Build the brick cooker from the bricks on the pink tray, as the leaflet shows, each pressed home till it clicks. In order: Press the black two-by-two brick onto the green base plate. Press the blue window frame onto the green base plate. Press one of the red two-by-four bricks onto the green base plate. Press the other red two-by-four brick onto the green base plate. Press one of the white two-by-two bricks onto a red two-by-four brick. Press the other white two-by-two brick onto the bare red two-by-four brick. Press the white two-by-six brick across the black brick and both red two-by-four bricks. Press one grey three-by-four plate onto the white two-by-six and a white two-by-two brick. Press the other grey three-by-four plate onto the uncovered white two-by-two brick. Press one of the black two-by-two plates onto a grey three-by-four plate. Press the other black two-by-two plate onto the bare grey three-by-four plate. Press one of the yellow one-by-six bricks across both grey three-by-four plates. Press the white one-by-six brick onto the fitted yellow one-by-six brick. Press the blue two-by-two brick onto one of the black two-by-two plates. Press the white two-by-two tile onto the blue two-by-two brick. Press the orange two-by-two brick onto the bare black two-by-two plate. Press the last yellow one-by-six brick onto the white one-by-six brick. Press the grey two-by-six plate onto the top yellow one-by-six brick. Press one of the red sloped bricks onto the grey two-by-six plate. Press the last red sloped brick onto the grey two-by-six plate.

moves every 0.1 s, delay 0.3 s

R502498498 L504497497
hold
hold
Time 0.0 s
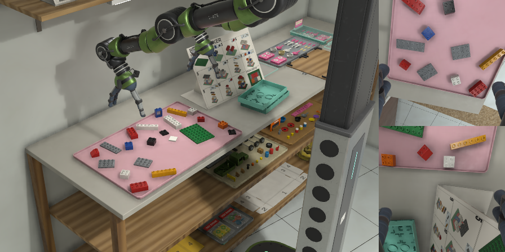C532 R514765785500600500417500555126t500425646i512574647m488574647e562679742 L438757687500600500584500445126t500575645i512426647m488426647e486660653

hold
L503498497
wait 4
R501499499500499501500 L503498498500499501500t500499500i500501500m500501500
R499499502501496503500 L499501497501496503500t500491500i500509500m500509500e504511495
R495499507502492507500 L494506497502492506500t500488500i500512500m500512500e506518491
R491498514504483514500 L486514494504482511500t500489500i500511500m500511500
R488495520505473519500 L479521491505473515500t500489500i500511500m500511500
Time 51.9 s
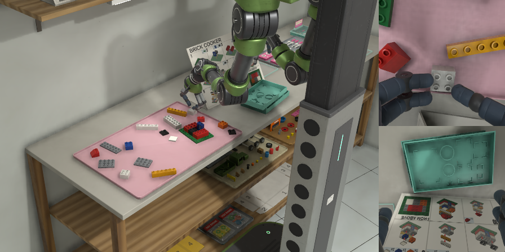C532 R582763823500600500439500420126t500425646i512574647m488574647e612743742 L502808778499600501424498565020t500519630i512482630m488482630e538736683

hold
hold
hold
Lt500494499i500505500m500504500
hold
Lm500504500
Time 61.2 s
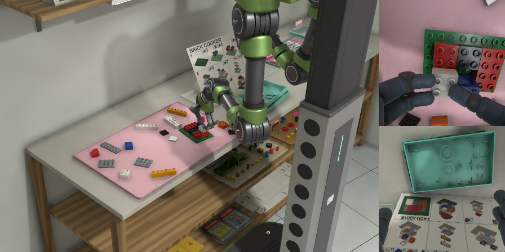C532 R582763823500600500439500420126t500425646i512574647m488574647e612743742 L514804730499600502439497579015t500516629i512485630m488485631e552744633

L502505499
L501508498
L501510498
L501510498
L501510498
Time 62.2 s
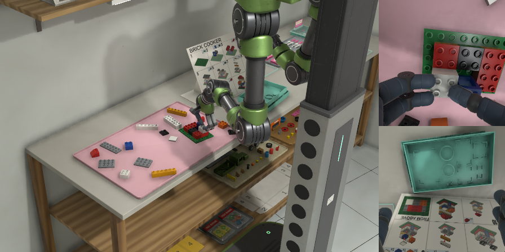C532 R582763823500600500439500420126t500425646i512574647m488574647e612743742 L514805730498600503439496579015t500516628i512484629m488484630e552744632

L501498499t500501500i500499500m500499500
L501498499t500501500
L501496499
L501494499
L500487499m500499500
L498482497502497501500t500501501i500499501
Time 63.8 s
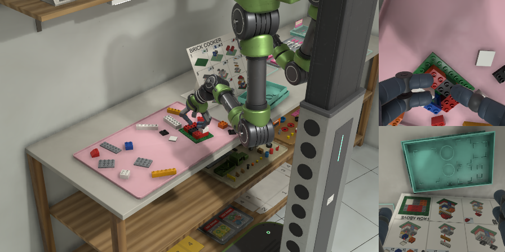C532 R582763823500600500439500420126t500425646i512574647m488574647e612743742 L503796719492599514402490517020t500519630i512482630m488482630e554743627

L475500475513447497500
L475500475513447497500
L476501475514447496500
L476501475514447496500
L476501476515447496500
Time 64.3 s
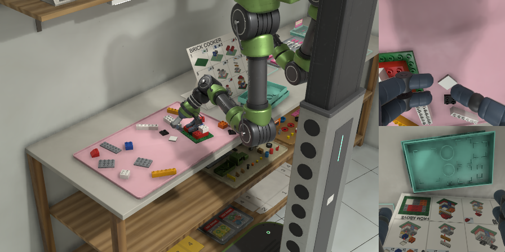C532 R582763823500600500439500420126t500425646i512574647m488574647e612743742 L492796709483596521415497448020t500519630i512482630m488482630e556744629

L477500476516448496500
L477501476517448495500
L477501476518449495500
L477501476519449495500
L477502476520449495500
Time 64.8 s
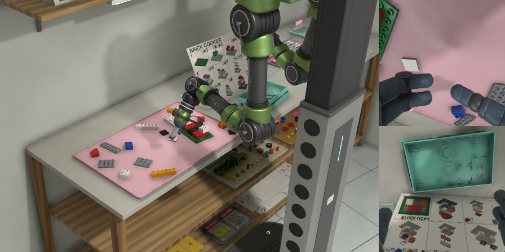C532 R582763823500600500439500420126t500425646i512574647m488574647e612743742 L483796700472593525470516406020t500519630i512482630m488482630e556744633

L477502476521450494500
L477502476521450494500
L476502476521450493500
L476502476521450492500
L475502475521451491500
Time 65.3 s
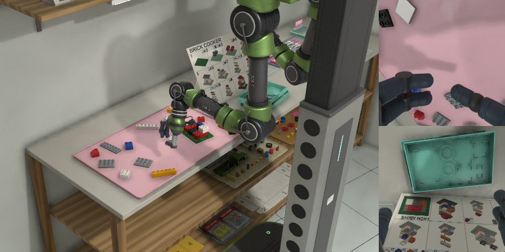C532 R582763823500600500439500420126t500425646i512574647m488574647e612743742 L473797691461588526536541416020t500519630i512482630m488482630e557744637

L475502475521451490500
L475502475520451488500
L475502475518450486500
L473502475517451485500
L473503475515451483500
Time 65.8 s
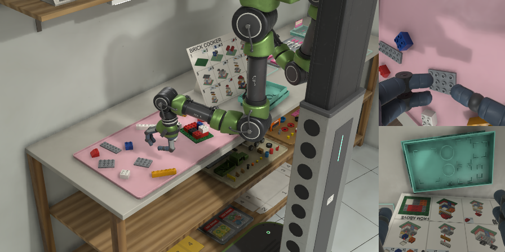C532 R582763823500600500439500420126t500425646i512574647m488574647e612743742 L463798681454586522581551471020t500519630i512482630m488482630e555745641

L473503475513451481500
L473503475511451480500
L472504474509451478500
L472504474507452477500
L471505473505452477500
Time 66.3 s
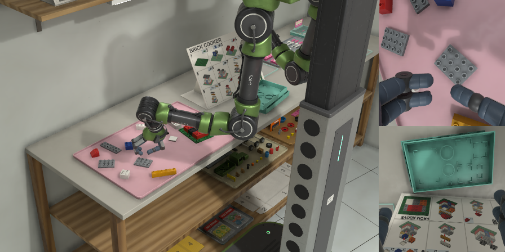C532 R582763823500600500439500420126t500425646i512574647m488574647e612743742 L453800672462592512587531539020t500519630i512482630m488482630e546745644

L471506474504453478500
L473508475502456481500
L477509478501462484500
L484509484500471488500
L489507489500480492500
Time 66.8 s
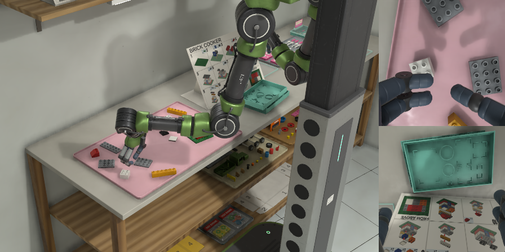C532 R582763823500600500439500420126t500425646i512574647m488574647e612743742 L442802661486599504549504587020t500519630i512482630m488482630e529743644

L495504494500489495500
L498502497
hold
hold
hold
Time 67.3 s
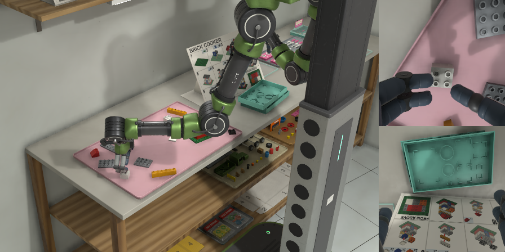C532 R582762823500600500439500420126t500425646i512574647m488574647e612743742 L437805656500600502518498598020t500519630i512482630m488482630e519741642

L501504499500500501500
L501508499
L502512499
L502513499
L501510499
L501507500
L501504500
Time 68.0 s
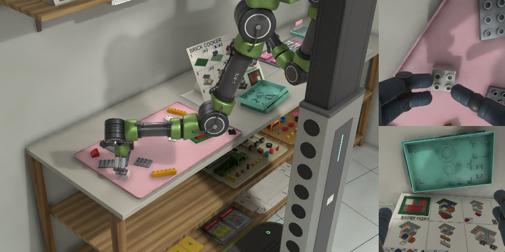C532 R582762823500600500439500420126t500425646i512574647m488574647e612743742 L437808656500600502518498598020t500519630i512482630m488482630e519740642

hold
hold
hold
Lt500495500i500505501m500505501
hold
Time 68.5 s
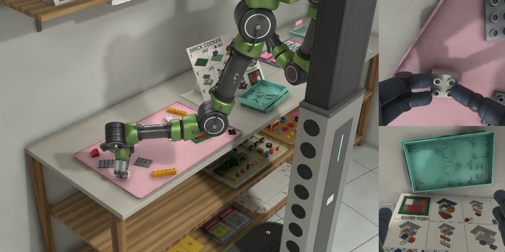C532 R582762823500600500439500420126t500425646i512574647m488574647e612743742 L437811656500600502518498598019t500519630i512482630m488482630e519740642

Lt500495500i500505500m500505500
Lt500499499i500501499m500501499
Lt500496497i500503498m500503498
Lt500493495i500505496m500505496
Lt500491494i500507496m500507496
Lt500491495
Li500507497m500507497
hold
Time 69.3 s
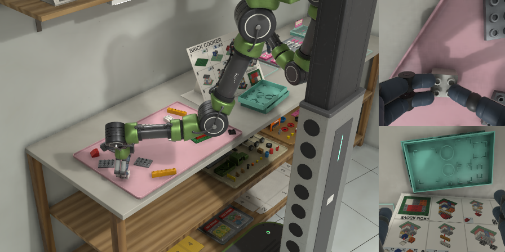C532 R582763823500600500439500420126t500425646i512574647m488574647e612743742 L437811656500600502518498598015t500516629i512484631m488484631e519740642

hold
L501491500
L503483503500501500500
L514475518500504500500
L527473535500508500500
L540475551500511500500
L547478560500513500500
L550482565500515500500
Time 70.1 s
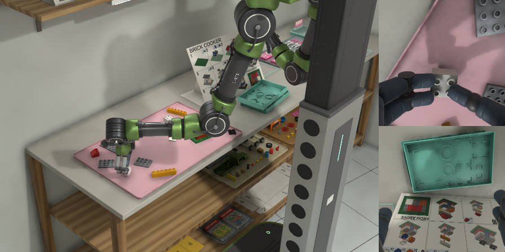C532 R582762823500600500439500420126t500425646i512574647m488574647e612743742 L438806658500600502520498598015t500516629i512484631m488484631e520741643

L551485566500516500500
L552487567501517500500
L552488567501517499500
L552490567501517499500
L552491567501517499500
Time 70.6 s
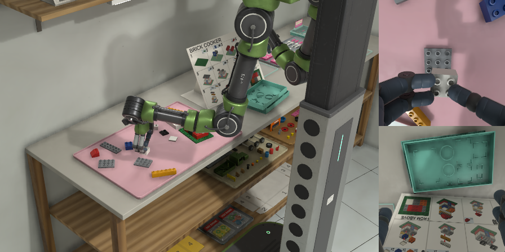C532 R582763823500600500439500420126t500425646i512574647m488574647e612743742 L456798682500600501537499593015t500516629i512484631m488484631e533744647

L552492567501518499500
L552493567501518499500
L552494568501518499500
L551495568501517499500
L551497568501516499500
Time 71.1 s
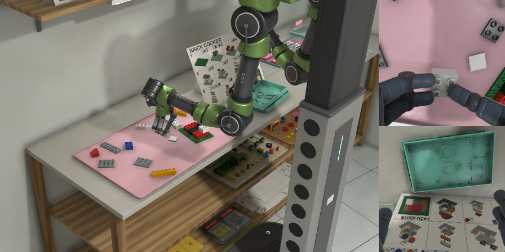C532 R582763823500600500439500420126t500425646i512574647m488574647e612743742 L476795708501600501558499581015t500516629i512484631m488484631e539744649

L550500566501515499500
L544507557501513500500
L535515545501510500500
L522520528
L511520514501503499500
